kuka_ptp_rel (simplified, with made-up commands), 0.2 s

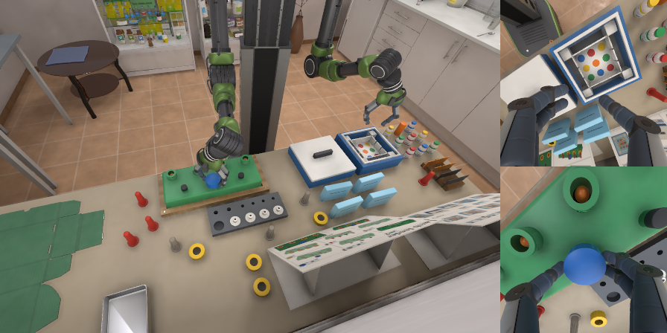R joints -2 17 78 -39 -108 -77, 550 -273 89, 0 0 -100, 33 94 0, 50, tips 0 -33 145, 12 34 147, -12 34 147. L joints 20 -6 129 -29 -93 -141, 396 390 217, 0 0 -100, 37 93 0, 44, tips 0 31 145, 12 -30 147, -12 -30 147. Torso joints 773. Base. Camera 1077 -209 814, -62 9 -78, 9 99 4

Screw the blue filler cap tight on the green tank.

R: PTP_REL {A1 0.06, A2 0.12, A3 -0.17, A4 0.12, A5 -0.27, A6 0.34}
R: GRIP(49.7)
R: SET_thumb({thumb_x 0.0, thumb_y -9.2, thumb_z 1.1})
R: SET_index({index_x 0.0, index_y 8.0, index_z 1.0})
R: SET_middle({middle_x 0.0, middle_y 8.0, middle_z 1.0})
L: GRIP(44.5)
